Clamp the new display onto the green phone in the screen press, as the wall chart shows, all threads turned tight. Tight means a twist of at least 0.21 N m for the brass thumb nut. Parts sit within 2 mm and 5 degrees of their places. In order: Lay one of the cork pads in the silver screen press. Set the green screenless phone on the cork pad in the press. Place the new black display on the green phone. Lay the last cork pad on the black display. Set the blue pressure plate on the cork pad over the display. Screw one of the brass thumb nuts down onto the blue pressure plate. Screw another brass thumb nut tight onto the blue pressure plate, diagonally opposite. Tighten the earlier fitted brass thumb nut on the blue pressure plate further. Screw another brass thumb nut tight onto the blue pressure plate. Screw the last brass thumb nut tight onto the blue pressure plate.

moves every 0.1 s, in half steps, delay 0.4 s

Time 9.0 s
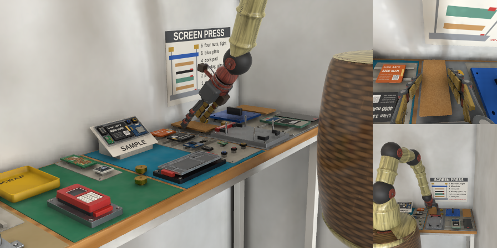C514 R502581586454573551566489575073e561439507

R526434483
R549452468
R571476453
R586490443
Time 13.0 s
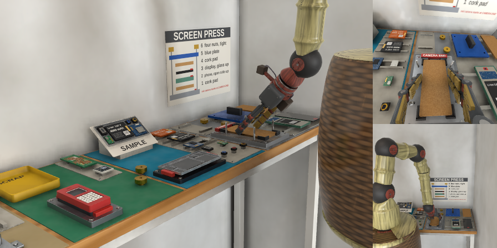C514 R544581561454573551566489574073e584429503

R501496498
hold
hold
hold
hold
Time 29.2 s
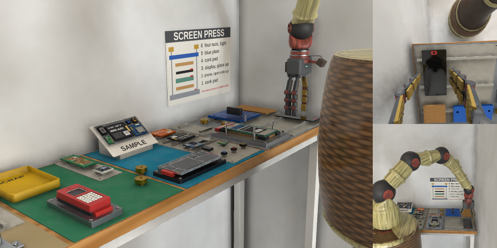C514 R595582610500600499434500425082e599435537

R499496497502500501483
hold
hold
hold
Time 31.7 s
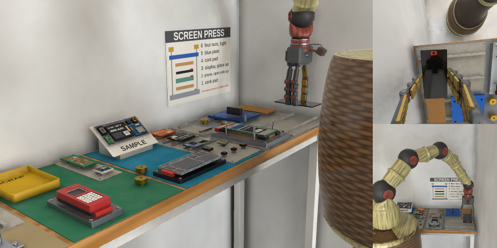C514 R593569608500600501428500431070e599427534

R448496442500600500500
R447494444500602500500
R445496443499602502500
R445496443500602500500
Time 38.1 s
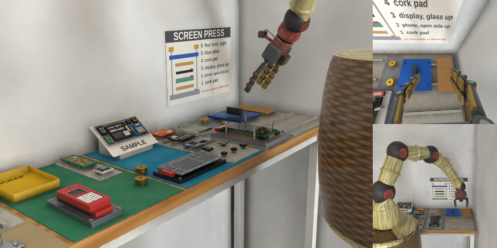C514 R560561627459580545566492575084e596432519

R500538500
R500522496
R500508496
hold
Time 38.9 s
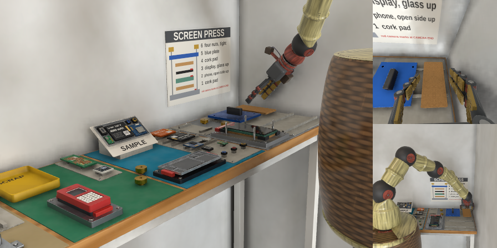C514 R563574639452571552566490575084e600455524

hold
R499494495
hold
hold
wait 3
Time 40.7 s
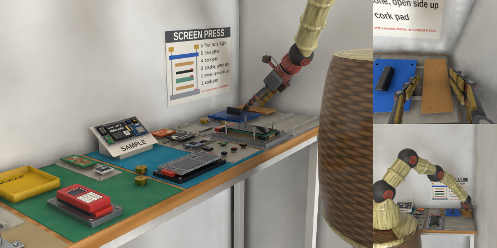C514 R560582640452571552566490575084e599462525

hold
hold
hold
hold
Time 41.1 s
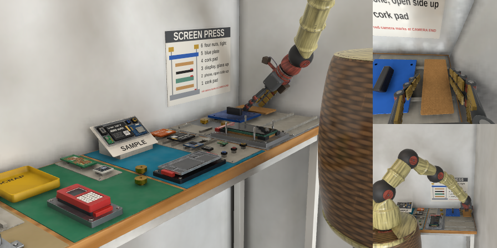C514 R560582640452570553566490574084e599463525

hold
hold
R501494498500500500493
R501494498500500500504
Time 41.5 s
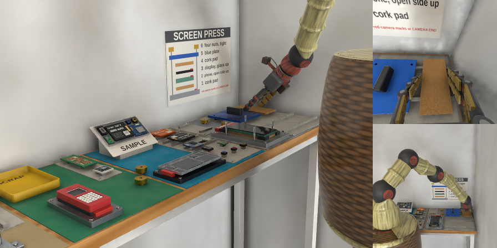C514 R560582640452570552566490574074e599464525

hold
R500496496
hold
hold
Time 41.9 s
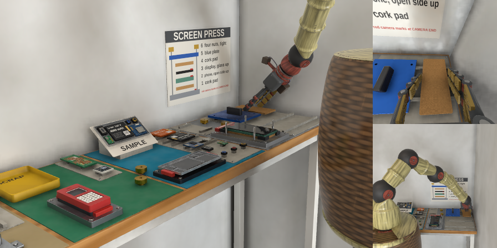C514 R560582640452570552566490574073e599463525

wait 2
R500484496
R500468496
R500440496
R500420493
R496410479
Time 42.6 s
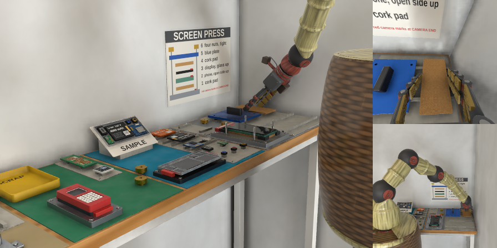C514 R560582640452570552566490575073e599463525

R492418458
R486442427
R482466404
R478488386
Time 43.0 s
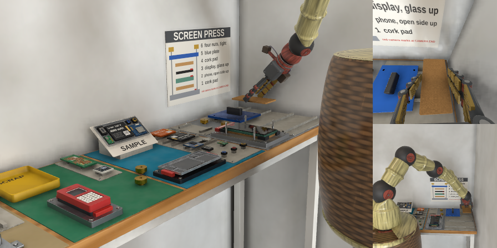C514 R560570640452570553566489574073e599455523

R478494383
R477498380
R476498382
R477500380
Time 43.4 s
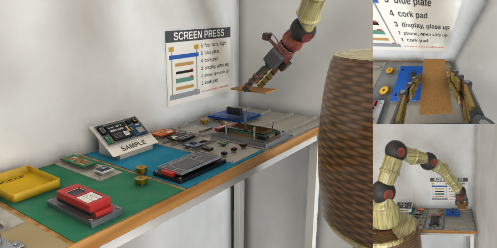C514 R557560625452570553566489574073e598441513

R477500380
R477498380
R478516367
R477502385
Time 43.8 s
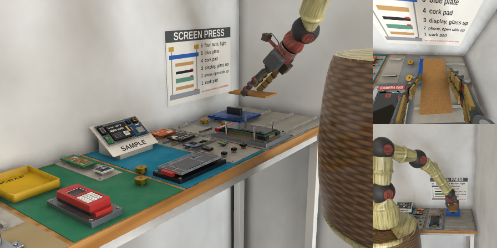C514 R553560601452570553566489574073e597435496

R482528367
R481524408
R487550423
R492560458
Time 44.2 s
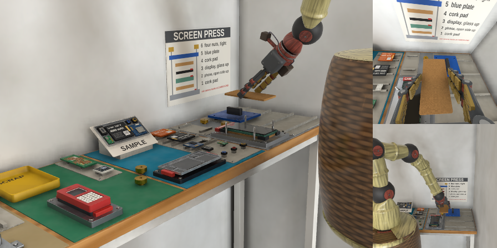C514 R548558580452569554566489574073e595426484

R498560480
R501544494
R503526495
R502508497
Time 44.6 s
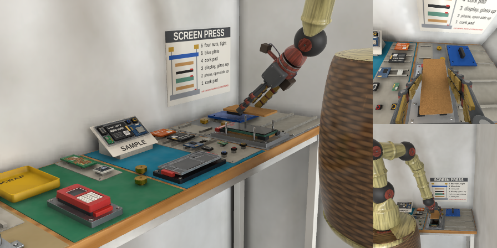C514 R545567561452570553566489574073e591423482

hold
hold
hold
hold
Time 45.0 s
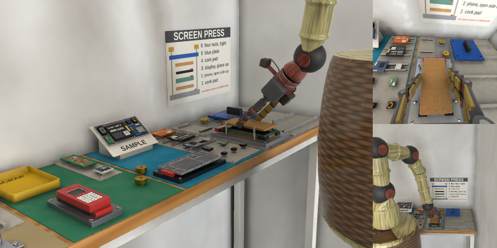C514 R545576560452570553566490574073e589429487

R501498498
R503498499
hold
R500496500
hold
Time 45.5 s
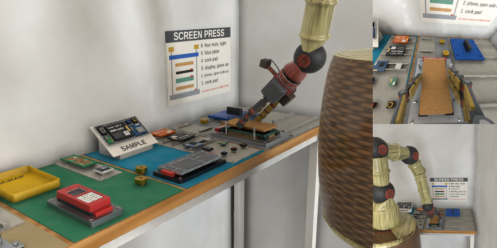C514 R545576560452570553566489574073e589430488

hold
hold
hold
hold
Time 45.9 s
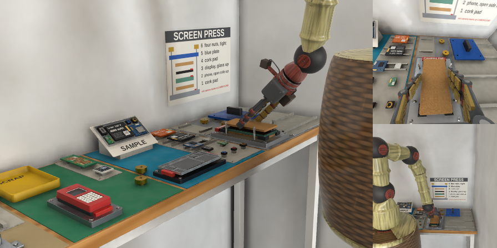C514 R545576560452570553566490574073e589430488

hold
hold
R502496497
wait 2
R500496496
hold
Re498502508
R501500498
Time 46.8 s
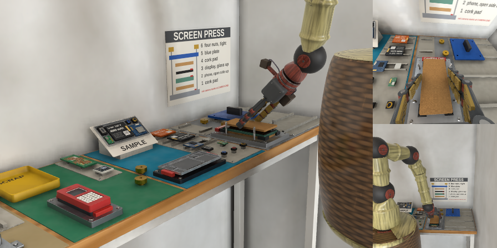C514 R545576560452570553566489574073e589430488

R502504501
R503508499
R501506498
R500504496
hold
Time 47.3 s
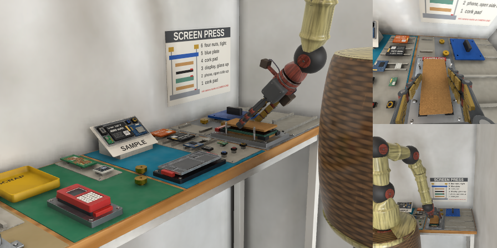C514 R545576560452570553566489574073e589430489

hold
R502496497498500499514
hold
hold
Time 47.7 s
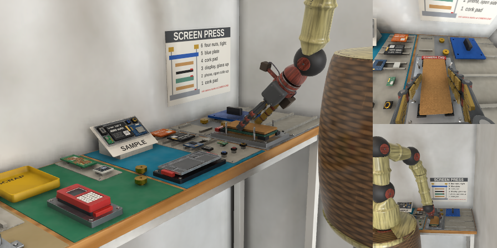C514 R545578560452570553566489574073e589431489

hold
hold
hold
hold
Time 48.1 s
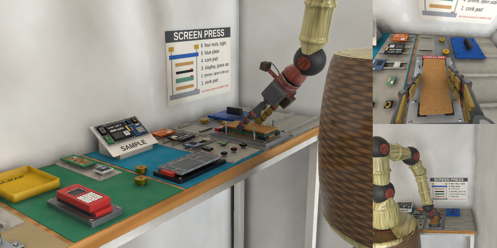C514 R545578560452571552566490574074e589431489

hold
R499484497
R500470500502500501460
R500448507502500501460
R499438518500500500460
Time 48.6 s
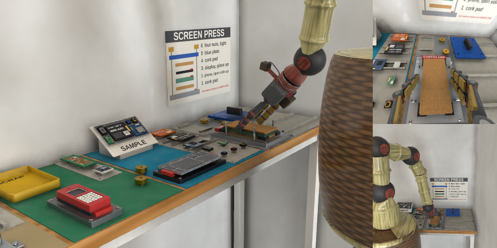C514 R545578560452571552566490574088e589431489

R498446547497500501500
R496470574496500502460
R497488600495500504460
R497494614495500504467
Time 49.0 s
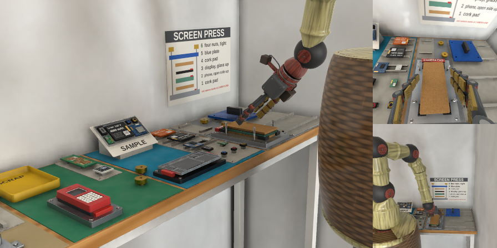C514 R545571561452570553566489574087e589427488

R498496619495500504500
R498496615495500504500
R499494610496500502500
R498494603496500502500
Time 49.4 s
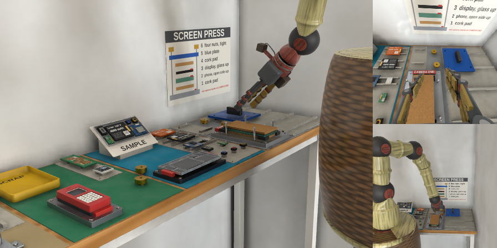C514 R544566577451571551566493575058e590423494

R498498587
R499504566499502502500
R499510538
R498510515
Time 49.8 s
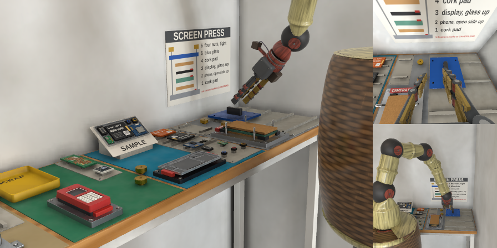C514 R543566601449572547566498575041e590428511

R500506500502500501500
hold
hold
hold
